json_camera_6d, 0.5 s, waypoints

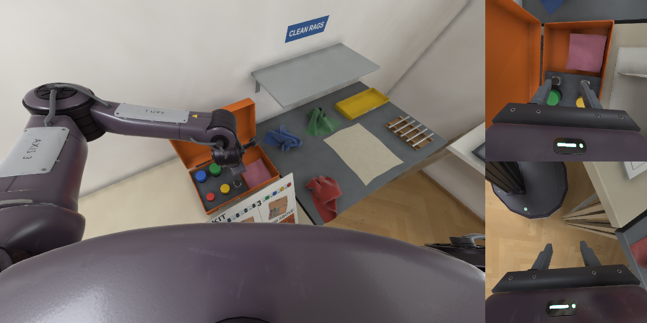R 336 380 632, -15 30 94, 2 -95 31, 55. L -23 4 633, 8 14 99, 46 87 -16, 58. Base. Head 0 60. Camera 728, 0 -49 -87
{"right": {"position": [0.336, 0.380, 0.632], "rotation": [-0.989, -0.065, -0.137, 0.020, -0.951, 0.307], "gripper": 0.055}, "left": {"position": [-0.023, 0.004, 0.633], "rotation": [0.883, -0.469, -0.011, 0.461, 0.873, -0.159], "gripper": 0.058}, "base": [0.000, 0.000, 0.000], "head": [0.001, 1.051]}

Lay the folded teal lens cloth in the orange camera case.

{"right": {"position": [0.335, 0.380, 0.631], "rotation": [-0.989, -0.064, -0.136, 0.019, -0.952, 0.307], "gripper": 0.055}, "left": {"position": [-0.115, 0.012, 0.604], "rotation": [0.884, -0.468, -0.010, 0.461, 0.873, -0.159], "gripper": 0.058}, "base": [0.000, -0.001, -0.001], "head": [0.014, 1.046]}
